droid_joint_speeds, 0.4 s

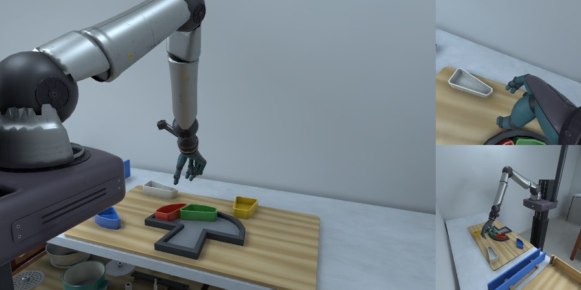R joints 13 62 21 92 53 -5 -53, 625 80 108, -10 26 -96, 99 -6 -12, 65, tips 15 7 124, 24 87 125, 6 87 125, -10 40 66, -21 39 60. Torso joints 854. Base. Camera -260 -448 501, 88 40 -25, 42 -91 3

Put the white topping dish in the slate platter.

[0.21, 0.41, 0.38, -0.37, 0.15, 0.26, 0.18, 0.32, 0.000, 0.000, 0.000, 0.000, 0.000, 0.000, 0.000, 0.000, 0.000, 0.000, 0.000, 0.000, 0.000, 0.000, 0.000, 0.000, 0.000, 0.000, 0.000]
